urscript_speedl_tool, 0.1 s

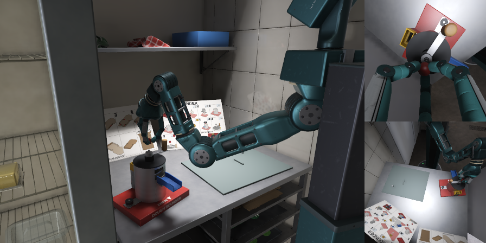R -128 332 871, -9 99 9, 72 13 -68, 17, tips 0 -18 152, 13 8 152, -14 8 152. Base. Camera 601, 0 29 96, 100 1 0

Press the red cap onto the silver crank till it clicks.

speedl(in_tool([-0.002, 0.005, 0.036, 0.00, 0.00, 0.00]), a=5)
rq_move(251)
set_thumb([0.000, 0.000, 0.000])
set_index([0.000, 0.000, 0.000])
set_middle([0.000, 0.000, 0.000])
set_base([0.000, 0.000, 0.00])
